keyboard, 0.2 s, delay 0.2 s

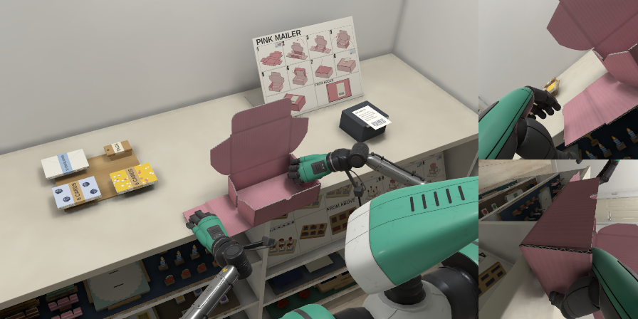R 203 1068 1132, -32 71 63, -90 -1 -45, 4, tips 13 36 123, 20 55 124, 4 56 124, -13 56 122, -27 56 109. L -66 1052 879, -27 85 44, 39 52 -76, 69, tips 15 -5 125, 21 -89 125, 4 -89 125, -12 -90 122, -27 -89 109. Base. Camera 1890, 1 66 75, 100 -2 0

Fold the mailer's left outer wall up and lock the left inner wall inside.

R> x4 L> a8 f18 s16 i7 j4 little 0 -1 0
